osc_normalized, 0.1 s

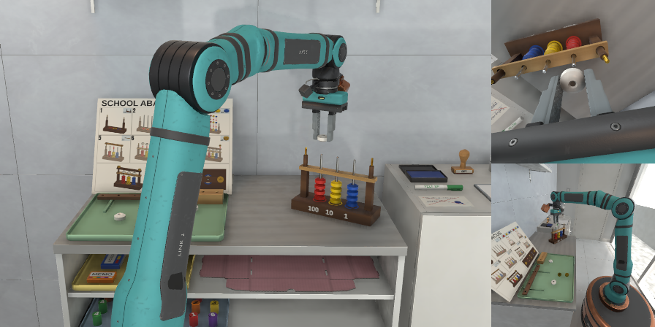R 756 -215 215, 0 0 -100, 26 97 0, 28. Camera -658 -412 599, 91 27 -31, 28 -96 0

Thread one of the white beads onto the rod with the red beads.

[0.001, 0.002, -0.026, 0.000, 0.000, 0.000, 1.00]
